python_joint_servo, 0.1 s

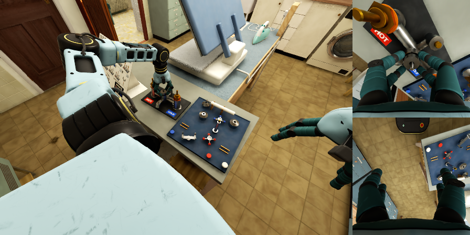R joints 107 21 -87 99 107 -96 -11, 411 -18 332, 0 0 -100, 0 100 0, 112, tips 19 -66 131, 19 66 131, -19 66 131, -19 -66 131. L joints 12 92 -33 85 95 -69 154, 376 571 100, 0 -1 -100, 94 -33 0, 24, tips 18 20 130, 19 -20 131, -19 -20 130, -19 20 131. Torso joints 762. Base. Head 54 53. Camera 97 62 633, 35 48 -81, 81 -59 0
right.servo_j([1.875, 0.375, -1.523, 1.724, 1.876, -1.682, -0.198])
right.gripper.move(0.112)
right.move_thumb(0.019, -0.066, 0.131)
right.move_index(0.019, 0.066, 0.131)
right.move_middle(-0.019, 0.066, 0.131)
right.move_ring(-0.019, -0.066, 0.131)
left.servo_j([0.202, 1.607, -0.578, 1.484, 1.651, -1.198, 2.691])
left.gripper.move(0.024)
left.move_thumb(0.018, 0.020, 0.130)
left.move_index(0.019, -0.020, 0.131)
left.move_middle(-0.019, -0.020, 0.130)
left.move_ring(-0.019, 0.020, 0.131)
torso.move(0.762)
base.move(0.000, 0.000, 0.000)
head.move(0.942, 0.933)

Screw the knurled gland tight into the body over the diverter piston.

left.servo_j([0.203, 1.604, -0.575, 1.484, 1.647, -1.201, 2.747])
left.move_index(0.019, -0.019, 0.131)
left.move_ring(-0.019, 0.019, 0.131)
